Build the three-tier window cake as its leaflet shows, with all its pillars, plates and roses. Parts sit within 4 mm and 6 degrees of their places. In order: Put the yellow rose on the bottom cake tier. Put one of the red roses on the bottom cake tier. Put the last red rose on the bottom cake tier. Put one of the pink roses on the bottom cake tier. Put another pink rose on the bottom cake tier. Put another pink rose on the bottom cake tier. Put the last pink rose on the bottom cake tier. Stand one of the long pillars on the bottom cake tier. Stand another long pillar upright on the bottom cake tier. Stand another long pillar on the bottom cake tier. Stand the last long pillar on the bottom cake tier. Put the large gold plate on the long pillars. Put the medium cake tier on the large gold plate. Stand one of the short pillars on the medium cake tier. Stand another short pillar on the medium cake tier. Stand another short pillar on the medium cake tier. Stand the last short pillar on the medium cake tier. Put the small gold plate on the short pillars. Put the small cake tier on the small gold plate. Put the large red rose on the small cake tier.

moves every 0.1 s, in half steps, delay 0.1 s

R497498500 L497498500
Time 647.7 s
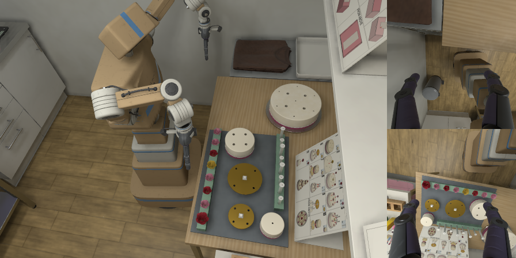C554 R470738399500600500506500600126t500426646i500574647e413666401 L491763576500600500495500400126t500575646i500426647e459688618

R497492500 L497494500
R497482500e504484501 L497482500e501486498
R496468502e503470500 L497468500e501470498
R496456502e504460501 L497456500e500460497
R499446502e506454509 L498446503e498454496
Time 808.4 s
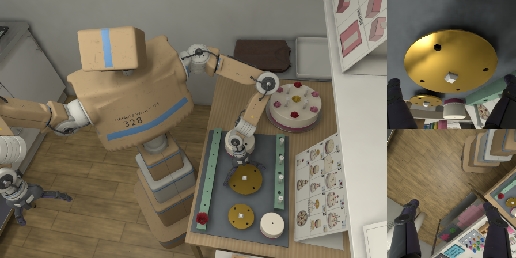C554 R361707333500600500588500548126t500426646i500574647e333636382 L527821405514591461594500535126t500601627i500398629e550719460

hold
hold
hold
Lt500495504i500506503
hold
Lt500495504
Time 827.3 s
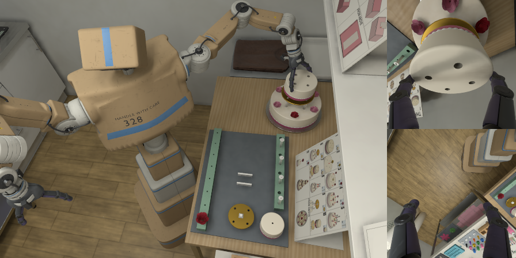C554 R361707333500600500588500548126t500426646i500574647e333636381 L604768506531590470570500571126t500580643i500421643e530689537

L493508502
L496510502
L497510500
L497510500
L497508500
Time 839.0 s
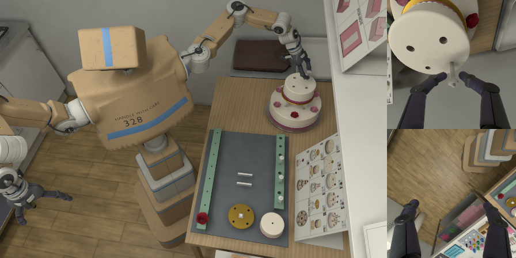C554 R361707333500600500588500548126t500426646i500574647e334636381 L613761511549585479544496589037t500529646i500475646e526689539

L496440495500502500500
L494440481500504500500
L495464451499514502500
L495490424499524502500
L496514412500530500500
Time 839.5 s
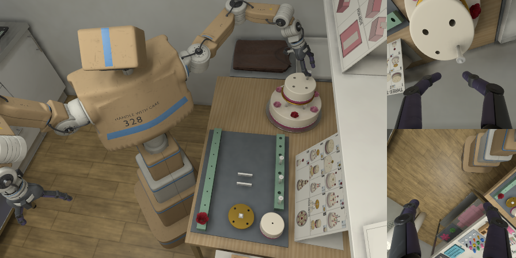C554 R361707333500600500588500548126t500426646i500574647e334636381 L612751498545585473556497583042t500530646i500472646e529685537

L493528410498534499500
L490536407497538500500
L487538410499538502500
L482540414499538502500
L477540415499538502500
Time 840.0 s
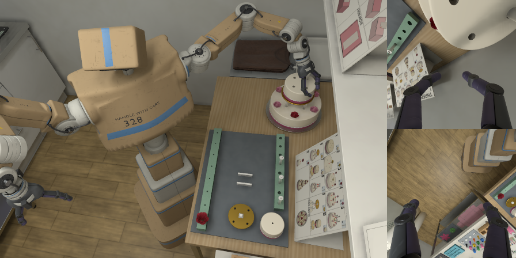C554 R361707333500600500588500548126t500426646i500574647e334636382 L610761476534585460579498562042t500530646i500472646e538689529

L471540413498538499500
L465540416498538499500
L460540420499538502500
L455538424499536502500
L449540424499536502500
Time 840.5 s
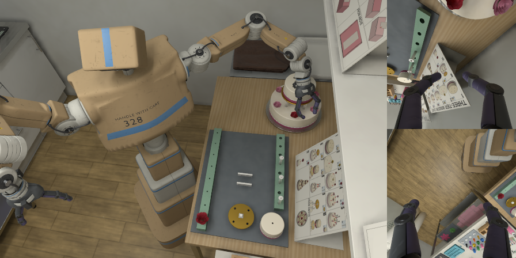C554 R361707333500600500588500548126t500426646i500574647e333636382 L600773452517585450595499530042t500530646i500472646e546694519

L444540428500538500500
L441538433500538500500
L437538435499538502500
L432540434499538502500
L433542437500536500500
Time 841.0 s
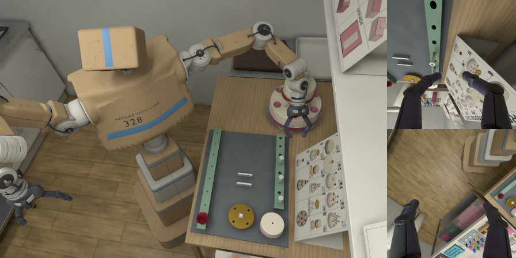C554 R361707333500600500588500548126t500426646i500574647e333636382 L584785433497585447600500495042t500530646i500472646e551700507

L435546441500532500500
L441550448499526502500
L460546467500514500500
L479536484500506500500e505516474
L491518496e502502484
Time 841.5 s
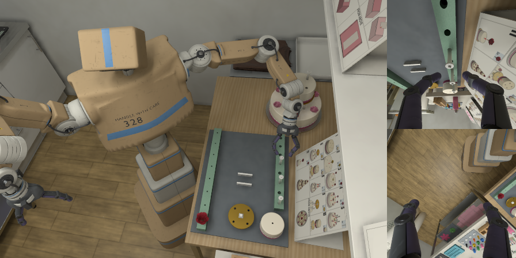C554 R361707333500600500588500548126t500426646i500574647e333636382 L571798422486585449597501475042t500530646i500472646e554707497

Le500498493
L499498502
hold
L499500502t500496500i500505500
L496514502
